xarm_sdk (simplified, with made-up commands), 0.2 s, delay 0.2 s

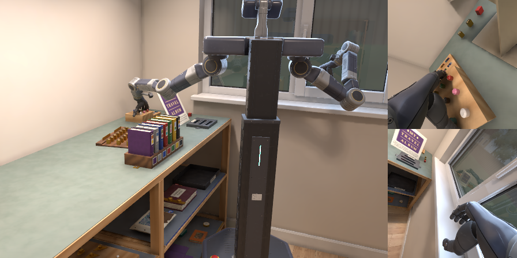R 323 -415 290, 14 0 -99, 78 62 11, 50, tips 15 14 124, 21 79 125, 4 79 125, -13 80 122, -27 82 109. L 497 659 35, 3 24 -97, -93 36 6, 96, tips 15 29 113, 21 -125 112, 4 -123 115, -13 -122 112, -27 -110 98. Base. Camera -1736 272 590, 96 2 -28, 2 -100 2
right.set_servo_cartesian([323.0, -415.1, 290.3, 173.7, 4.9, 127.8])
right.set_gripper_position(440)
right.move_thumb(14.5, 14.4, 124.0)
right.move_index(20.9, 78.9, 125.3)
right.move_middle(4.3, 79.4, 125.0)
right.move_ring(-12.7, 80.4, 121.5)
right.move_little(-27.2, 82.0, 109.2)
left.set_servo_cartesian([497.2, 659.0, 35.1, 176.5, 13.4, -112.1])
left.set_gripper_position(850)
left.move_thumb(15.0, 29.2, 113.0)
left.move_index(20.9, -124.8, 111.8)
left.move_middle(4.2, -122.7, 115.2)
left.move_ring(-12.5, -122.1, 112.1)
left.move_little(-27.4, -109.8, 98.4)
base.move(0.0, 0.0, 0.0)

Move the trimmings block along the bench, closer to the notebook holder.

right.set_servo_cartesian([323.4, -414.2, 290.5, 173.8, 5.0, 127.8])
right.set_gripper_position(442)
right.move_thumb(14.7, 14.1, 124.0)
right.move_index(20.8, 79.6, 125.0)
right.move_middle(4.3, 79.4, 124.8)
right.move_ring(-12.8, 80.2, 121.5)
right.move_little(-27.3, 82.4, 108.8)
left.set_servo_cartesian([497.3, 659.0, 34.5, 176.5, 13.3, -111.9])
left.move_thumb(14.1, 27.8, 113.2)
left.move_index(20.9, -116.0, 116.7)
left.move_middle(4.2, -119.4, 116.2)
left.move_ring(-12.5, -120.3, 112.8)
left.move_little(-28.3, -112.4, 95.7)
